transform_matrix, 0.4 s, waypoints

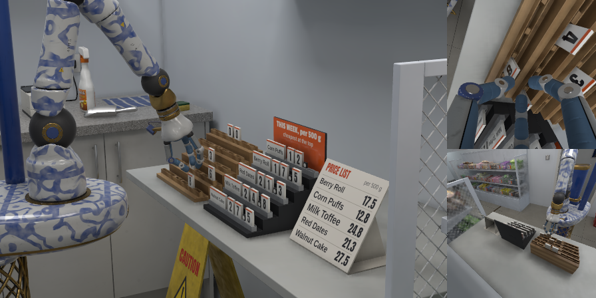R 410 123 91, 36 10 -93, 89 25 37, 22, tips 0 -19 147, 17 10 147, -17 10 147. Base. Camera 193 -1664 571, 16 96 -24, 98 -17 -2
matrix: -0.272 0.893 0.358 0.410 0.962 0.252 0.102 0.123 0.001 0.373 -0.928 0.091; gripper: 0.022; thumb: 0.000 -0.019 0.147; index: 0.017 0.010 0.147; middle: -0.017 0.010 0.147
base: 0.000 0.000 0.000

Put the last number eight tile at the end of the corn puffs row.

matrix: -0.272 0.893 0.358 0.410 0.962 0.252 0.102 0.123 0.001 0.372 -0.928 0.062; gripper: 0.008; thumb: 0.000 -0.011 0.147; index: 0.010 0.006 0.147; middle: -0.010 0.006 0.147
